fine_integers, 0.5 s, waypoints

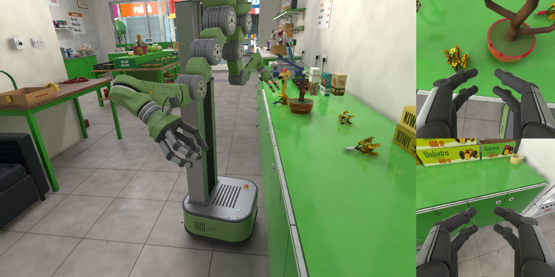R 174 -770 241, 79 -11 -60, -11 -99 3, 30, tips 18 -23 147, 18 22 147, -18 23 146, -18 -23 146. L 274 503 145, 57 14 -81, 24 -97 0, 29, tips 18 23 147, 18 -22 146, -18 -22 146, -18 22 146. Base. Camera 397 -1281 523, -32 86 -39, 94 32 -5
17410,-77003,24086,27415,-1231,13614,2960,1843,-2314,14674,1842,2246,14658,-1842,2282,14640,-1842,-2281,14640,27381,50342,14512,-28964,-3541,-9389,2861,1828,2271,14672,1842,-2190,14608,-1842,-2213,14603,-1842,2200,14624,0,0,0

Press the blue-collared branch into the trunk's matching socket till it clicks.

17444,-76992,24089,27405,-1226,13601,3001,1843,-2255,14617,1842,2280,14667,-1842,2307,14624,-1842,-2307,14624,25629,57923,10243,-31141,-3405,-240,2909,1829,2292,14644,1842,-2252,14595,-1842,-2259,14613,-1842,2254,14592,1,6,0
